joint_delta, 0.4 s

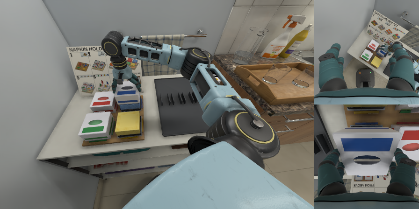R joints 93 43 -82 88 87 -99 -10, 538 -219 143, 7 -5 -100, 58 82 0, 112, tips 18 -64 131, 19 66 130, -19 65 131, -19 -64 131. L joints 164 -5 -121 32 -41 101 -56, 445 30 610, 64 -7 -77, -4 -100 6, 112, tips 19 66 131, 19 -66 131, -19 -66 131, -19 66 131. Torso joints 606. Base. Head -41 49. Camera 112 -53 503, 49 -43 -75, -66 -75 0

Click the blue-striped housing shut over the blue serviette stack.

R491504497507495510497488t500527504i500454504m500455504r500544503 L500500500501500500500500 B500500500
